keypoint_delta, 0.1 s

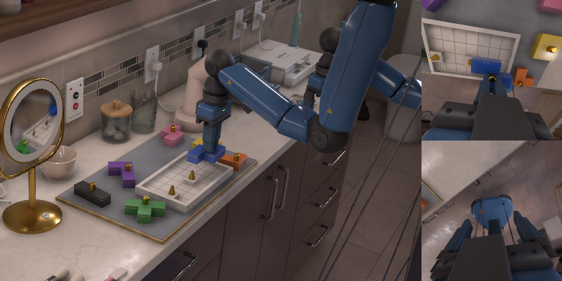R 391 791 1824, 0 100 0, 79 0 62, 94. L 82 814 1618, 0 100 0, 52 0 85, 14. Base. Camera 1783, 4 44 90, 99 -10 0

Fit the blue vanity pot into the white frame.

R500500500 L502513498494500489508500512 B500500500
